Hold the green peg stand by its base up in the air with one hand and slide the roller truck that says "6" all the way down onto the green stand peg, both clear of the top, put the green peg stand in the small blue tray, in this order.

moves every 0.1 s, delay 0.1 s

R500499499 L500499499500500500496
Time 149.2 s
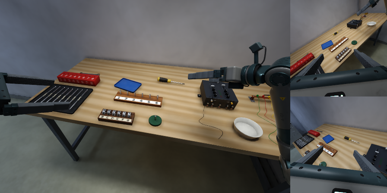C539 R561578379452550572587533536128e627613294 L428569340558552562567514427128e351604269

R497501499500501499500 L503503502499502502500
R492503499499502498494 L507509507498504505488
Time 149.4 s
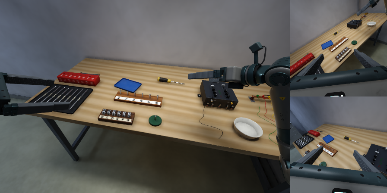C539 R561578379452550572587533535128e627613294 L428569340558552562566514426124e351604270

R486501502498504496500 L516519515496508510500
R480495509497505495497 L525529523494511514492
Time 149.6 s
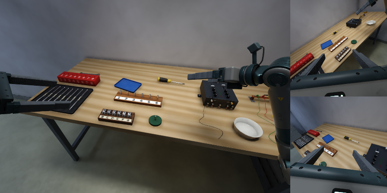C539 R559579379454551572588532534122e626613296 L429571342558556559563515424116e351602272

R476487515497506493500 L534537530493513517500e520487552
R474481521496507493496 L540541535492515519492e531492563
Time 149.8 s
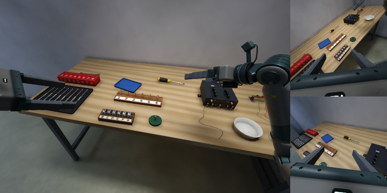C539 R556578381458554573590530530119e623610302 L434577346557563553557517419108e353600279

R473480521496507492500e472464548 L543543538492515520500e541496567
R471482519496507492496e477459543 L543543538492515520492e544494565
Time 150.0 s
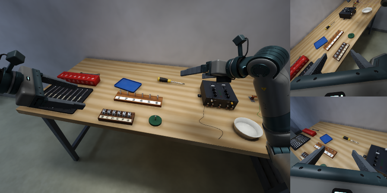C539 R553575384462557573592527527115e621608305 L439582351555569548550518416100e355599283

R469490512497507492500e484458534 L541542537492515520500e540488559
R465500503497507492497e490460527 L537541535492516520492e534478552
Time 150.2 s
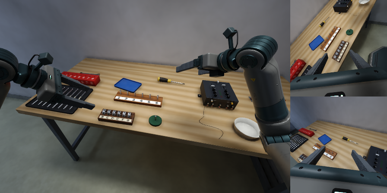C540 R547573387468561573595523522111e615598315 L447591358550578538539519410092e365598298

R462514493497507493500e494464520 L531539533492516520500e528472545
R460529483496507493497e497468516 L524537529492515520494e526470540
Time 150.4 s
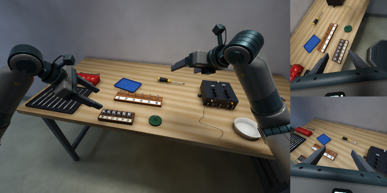C540 R543573387473563573596520519108e615595317 L451595362545583532531519407084e367596302

R460541475496507493500e498472512 L516534525493514518500e525472535
R462549469496506494497e497474511 L510530521494513517495e521473529
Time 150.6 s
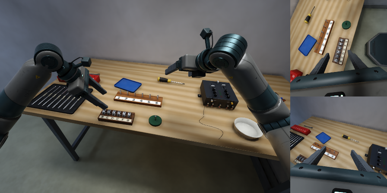C540 R536578385478565573598516515105e614589320 L455601367539589524521517404078e372591309

R464554465497505494500e494477511 L505525516494512515500e517473524
R466557463497505495500e490478512 L501522513495511515495e513472521
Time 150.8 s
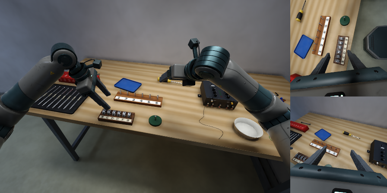C540 R529588379484567572599512510102e613583323 L456607371530594517511514402073e376585315

R469558462497504495500e484479515 L498519510495511514500e513471518
R471559462496504495500e478479517 L496518508495511514500e513472517
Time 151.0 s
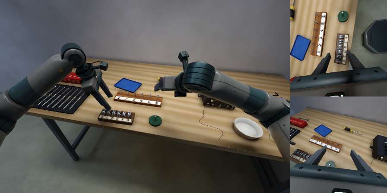C540 R524597374488568572599510507102e611580325 L456611373524596513504512401068e378581318

R473560462496505494500e471480520 L494517506494511514500e513472517
R475561464496505494497e463480522 L493517504493512515500e516471516
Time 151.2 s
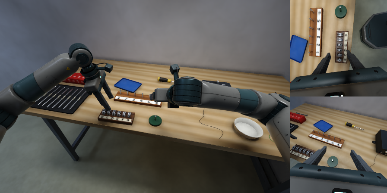C540 R520604369491570571600508505102e609578326 L456613374519598510499510400068e379578319

R479553471496505494500e462483520 L493516502494512515500e518472517
R486540480496505494500e467487516 L494514501495511514500e517473515
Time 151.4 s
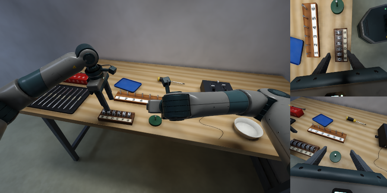C540 R516613364495571570600504502099e604575330 L455616375512599505492506400068e381574322

R493524489e478492510 L496510500496508511500e514479511
R497512494e489495505
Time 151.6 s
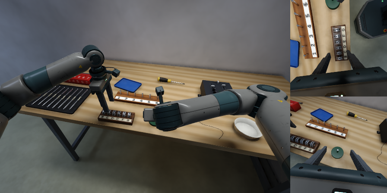C540 R514621361500572569600501499099e596573333 L454619375503600501485501401068e385568325

R499504497499501499500
hold
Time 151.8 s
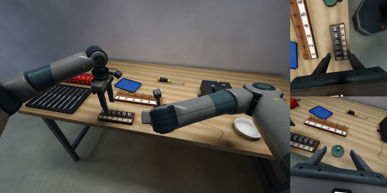C540 R514622360501573569600500498099e595572334 L453619375501600500483500401068e385567326

R500499498
hold
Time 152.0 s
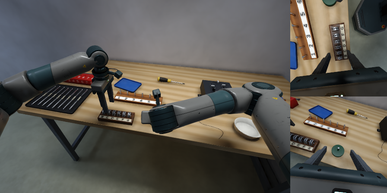C540 R513622360502573568600500498099e594571334 L453619375500600500483500401068e385566326

hold
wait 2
R501499499 L501498498
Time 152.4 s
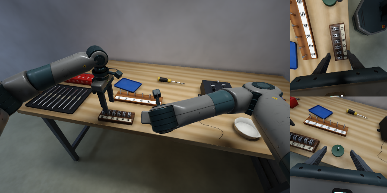C540 R514621360502573568600500498099e594571334 L453619375500600500483500401068e385566326

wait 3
R500500500500500500497 L501500499500500500492
R500506507e503495500 L501503499
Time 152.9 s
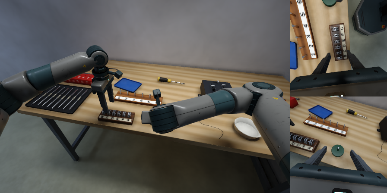C540 R514621360502573568600500498099e594571334 L453619375500600500483500401068e385566326

R500513515500500500494e504492500 L501508499500500500487
R501522520e505496499 L500516499
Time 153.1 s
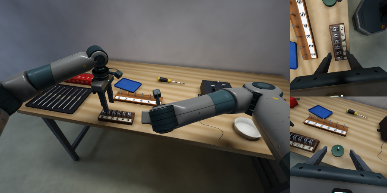C540 R513622361502573568600500498090e595570334 L454619375500600500483500401048e386566326

R501529520e504504498 L500522499
R501528514 L500525499
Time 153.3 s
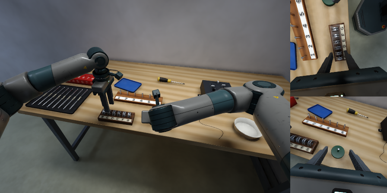C540 R514626365502573568600500498090e595570334 L454622375500600500483500401047e385568326

R500524508 L501524499
R500516503 L500519499
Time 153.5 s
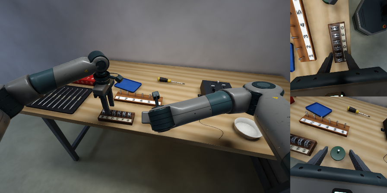C540 R514631367502573568600499498090e595572334 L454626375500600499483500401047e385570325

R500511500 L500514499500500500497
L500508499
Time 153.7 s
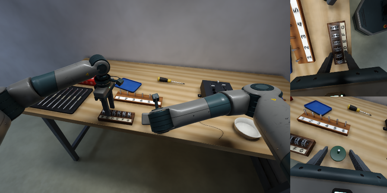C540 R514634368502573568600500498090e595574333 L453629375500600499483499401045e385572325

R500502499
L501501499
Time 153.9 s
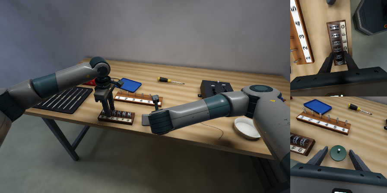C540 R514634368502573568600500498090e595574333 L453630375500600499483499401044e385572325

R501500499500500500467 L501500499501500500474
hold
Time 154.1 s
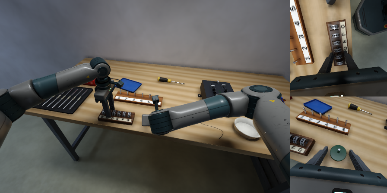C540 R514635368502573568600500498090e595574333 L453631375500600499483499401044e385572325

hold
L500499499500500500500
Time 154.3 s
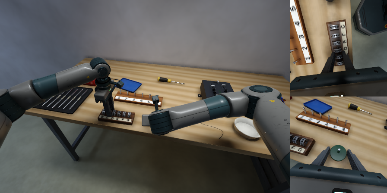C540 R514635368502573568600500498069e595574333 L454631375500600500483500401031e385572325

hold
hold
R500495499 L500495499
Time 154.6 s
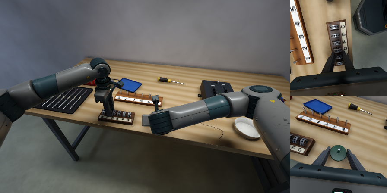C540 R514635368502573568600500498069e595574333 L454631375500600500483500401031e385572325

R500490499 L500490499
R500479499 L501479499
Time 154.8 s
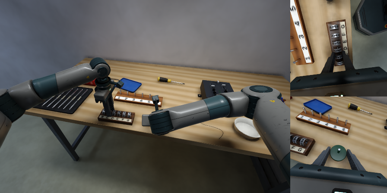C540 R514635368502573568600500498069e595574333 L453631375500600500483500401031e385572325

R500469499501499501500 L501470499500500499500
R499466499501494500500 L502467500498501493500
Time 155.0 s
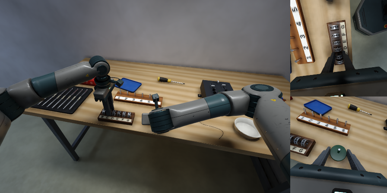C540 R513632368502573568600500498069e595573333 L453628375500600500483500401031e385571325

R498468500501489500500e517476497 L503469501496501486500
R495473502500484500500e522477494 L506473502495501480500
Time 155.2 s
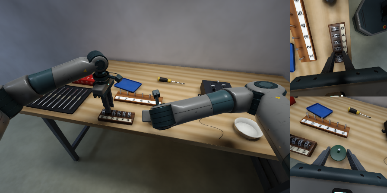C540 R513626368499573568600500502069e597568333 L454622375506600498482499402031e384568325

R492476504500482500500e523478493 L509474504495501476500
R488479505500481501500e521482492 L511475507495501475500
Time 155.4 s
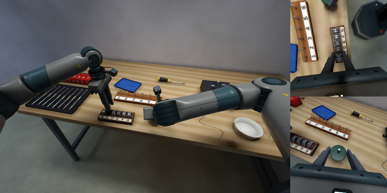C540 R512623368494573568600500509069e599566333 L455619375514599496482499402031e383569324

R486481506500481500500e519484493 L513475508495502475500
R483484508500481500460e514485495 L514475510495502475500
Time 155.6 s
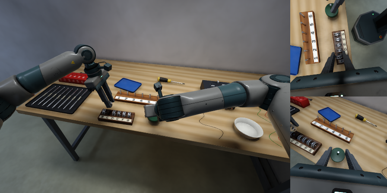C540 R510619369485573566598500522057e604562331 L457615377531595492481498402031e380571322

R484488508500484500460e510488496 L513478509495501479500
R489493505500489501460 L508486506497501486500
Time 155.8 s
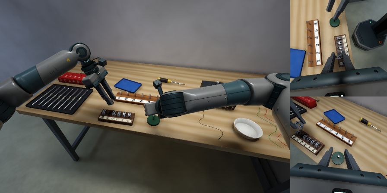C540 R507617371479574565595499531018e606560331 L459611379542590489479498402031e379572321

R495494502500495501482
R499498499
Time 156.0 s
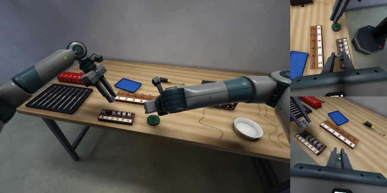C540 R506617372476573564594500535000e607560330 L460610379547587488479498402031e380573321

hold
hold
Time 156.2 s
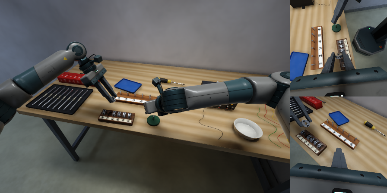C540 R506617372476573564594500535000e607560330 L460610379548587488479498402031e379573321

R501500498500499500509 L504497499499501496500
R502500497500497500523 L508494498498502492500
R503501497501495500500 L514490498496503486500
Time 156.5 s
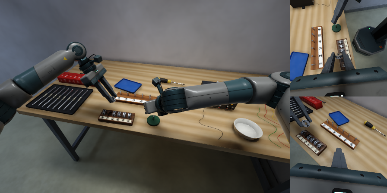C540 R506617372476573563593500536012e607560330 L460610379549586487478498402031e380574321

R503501497501493500514 L518486498494503482500
R503502497501492501500 L521484497493504479500
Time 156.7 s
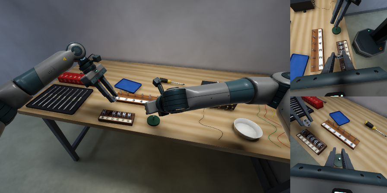C540 R506618371474573563592500538036e609560329 L462609379555582484476497403031e380576321

R503501496501492501515 L522483498493504477500
R503501495501492501500 L522482498493504477500
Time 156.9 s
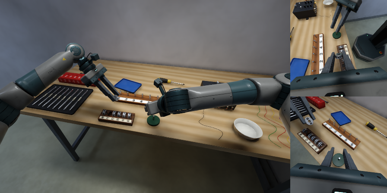C540 R507618371471573562591500542051e611561328 L465606379563575480474496404031e382579321

R504500494501492501515 L521480499493504476500
R507500492501491500500 L521479499493504477500
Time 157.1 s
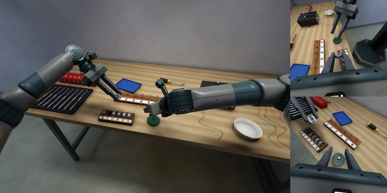C540 R507618370468572561589500546066e613561326 L469604379572565476471496404031e384581321

R509500491501491500515 L519480500493504477500
R512501489500491500500 L518480500493504477500
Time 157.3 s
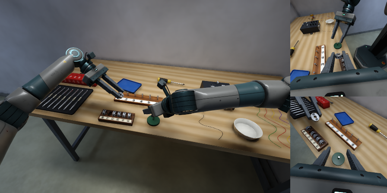C540 R508618369465572560587500550081e617561325 L472601379579555472469496405031e386584322

R513502487500492501515 L517481500493504477500
R514503486500492501500e524500483 L516482500492505476500
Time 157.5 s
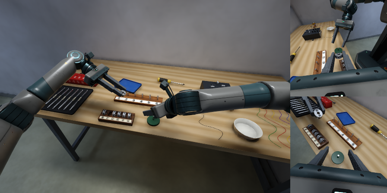C540 R509619368463572559585500553082e618561323 L474599379583547469467496406031e388586322

R514504486501492501503e522499483 L517483500492505476500
R512506488501491500500 L518486498493505476500
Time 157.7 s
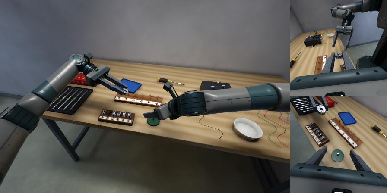C540 R512619366460572557582500558100e624561320 L477595379588531464463497407031e393591324

R510507490501492500500 L519491497493504478500
R506508494501492500500 L518495494494503480500
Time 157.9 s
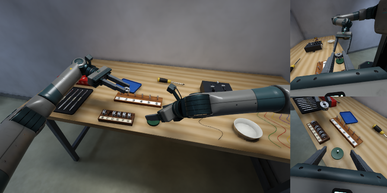C540 R514621364457571555579500561100e627561317 L480593379590519461460498408031e397594324

R503507497500494500500 L516498494495503484500
R501505499 L510499495497502489500
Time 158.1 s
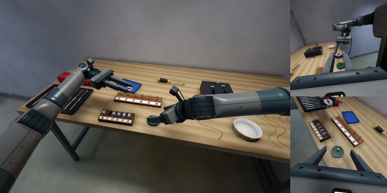C540 R515622363455571554576500565100e629561316 L482593379591508459459499409031e401598324

R500502499 L506500496498501494500
hold
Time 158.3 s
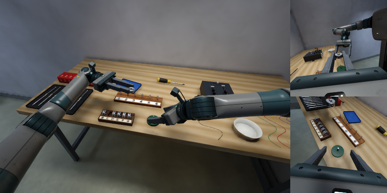C540 R515623363454571553575500566100e629561315 L484593378590501457457500410031e402600324

L501499498
hold
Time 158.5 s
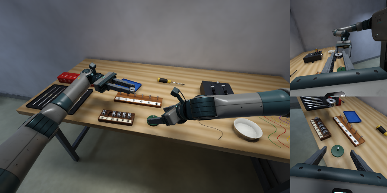C540 R515623363454571553575500566100e629562315 L485593378590500457457500410031e403600324

hold
hold
R500499499
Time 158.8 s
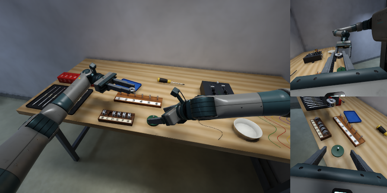C540 R515623363454571553575500566100e629562315 L484593378590500457457500410031e403600324

L499499498
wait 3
R494505504500500500496
R489512510500500500490
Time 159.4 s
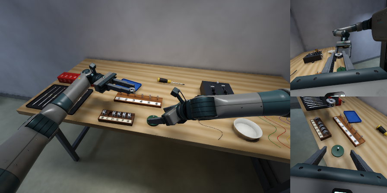C540 R515623363454571553575500566100e629562315 L484593378590500457457500410031e402600324

R485521514
R485526515
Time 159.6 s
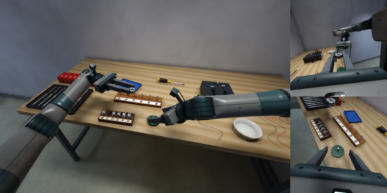C540 R513625365454571552575500566090e626564317 L484593378590500457457500410031e402600324

R488526510e488519508
R493524506e491516505
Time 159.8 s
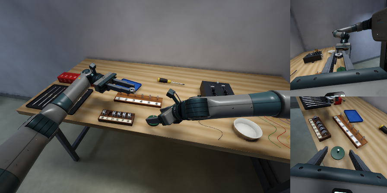C540 R511628367453571552575500566090e625566318 L484593378590500457457500410031e403600324

R497518502 L500498498
R499514500501499500497
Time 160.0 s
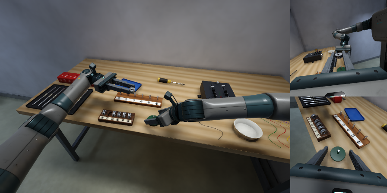C540 R510633368453571552575500566090e623569319 L484593378590500457457500410031e402600324

hold
hold
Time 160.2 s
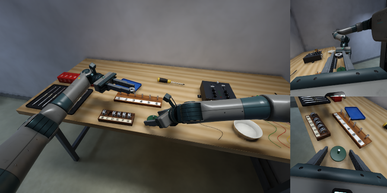C540 R509635369453571552574500567087e623570319 L484593378590500457457500410031e402600324

R500501499
R500500499500500500470
